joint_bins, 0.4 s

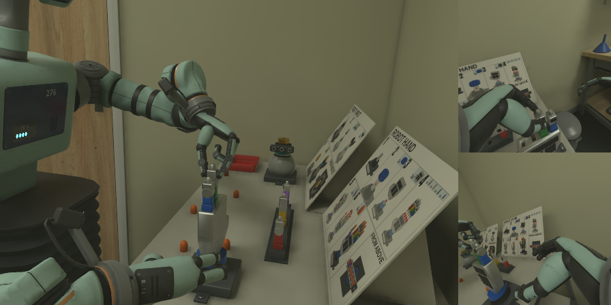R joints 33 53 -4 81 137 -70 25, 571 -281 152, -11 92 -38, 98 16 8, 63, tips 12 1 104, 18 77 105, 3 77 105. L joints 82 24 -46 95 71 -92 114, 558 -109 219, -2 -55 -83, -100 1 2, 6, tips 13 -26 104, 14 -50 105, 5 -38 52. Torso joints 189. Base. Camera 707 -669 411, -21 94 -26, 97 22 4

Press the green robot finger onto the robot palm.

128 128 128 128 128 128 128 202 128 128 128 128 128 128 128 128 128 127 128 128 128 127 128 128 36 126 148 135 125 108 136 128 128 128 128 128 128 128
